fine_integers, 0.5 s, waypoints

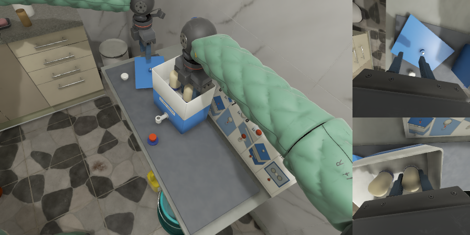R 776 56 140, 0 0 -100, -6 -100 0, 38. L 836 357 87, 0 0 -100, -26 -97 0, 42. Camera 410 -225 664, 42 38 -82, 72 -69 5
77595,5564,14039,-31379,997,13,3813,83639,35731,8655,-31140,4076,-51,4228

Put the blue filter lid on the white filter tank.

77485,5532,13321,-31292,2626,21,2821,82825,32540,7532,-31144,4086,-39,4228
